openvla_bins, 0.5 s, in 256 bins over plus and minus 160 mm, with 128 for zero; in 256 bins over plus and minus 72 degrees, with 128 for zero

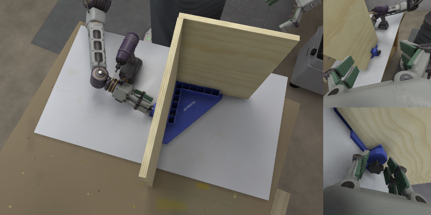R -67 -15 1215, 87 49 9, -16 46 -87, 51. L 413 -338 1026, -77 42 48, -28 -90 33, 112. Camera 1207, 0 -31 -95

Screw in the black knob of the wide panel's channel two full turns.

127 131 125 160 135 126 69 128 128 128 128 128 128 255
